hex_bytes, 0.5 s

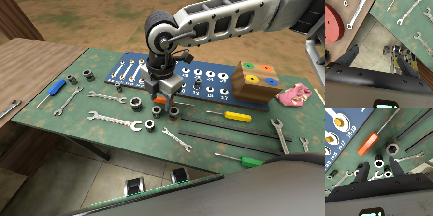R -6 317 247, -2 100 -2, 73 0 -68, 56. L -457 171 125, 0 100 0, 98 0 21, 110. Base. Head -12 55. Camera 387, 0 82 57, 100 0 0

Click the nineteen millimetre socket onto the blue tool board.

7447E580D80284E7FB7DE800800800800800800000800800800800800
